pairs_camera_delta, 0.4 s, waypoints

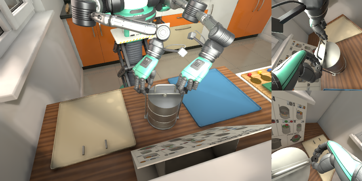R 42 -6 599, 5 71 70, -73 51 -46, 21, tips 14 28 124, 25 63 126, 7 64 125, -10 42 58, -22 41 53. L 203 -8 590, 4 71 70, 82 -43 38, 21, tips 15 -28 125, 23 -64 126, 7 -64 125, -10 -42 57, -21 -41 52. Base. Camera 624, -5 -71 -70

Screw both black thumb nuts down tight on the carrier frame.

R: position x=+0 y=-2 z=+0 rotation rx=+0.9 ry=+14.8 rz=+14.7 grip=-15 thumb thumb_x=+3 thumb_y=+7 thumb_z=-1 index index_x=-1 index_y=-6 index_z=-2 middle middle_x=+0 middle_y=-2 middle_z=+0 ring ring_x=+0 ring_y=+0 ring_z=+1 little little_x=+0 little_y=+0 little_z=-1 | L: position x=+0 y=-1 z=-1 rotation rx=-0.2 ry=+0.0 rz=-0.1 grip=-15 thumb thumb_x=+0 thumb_y=-7 thumb_z=-2 index index_x=-1 index_y=+4 index_z=-1 middle middle_x=+0 middle_y=+4 middle_z=-1 ring ring_x=+0 ring_y=+1 ring_z=+0 little little_x=+1 little_y=+1 little_z=+1 | base forward=+0 left=+0 turn_left=+0.0
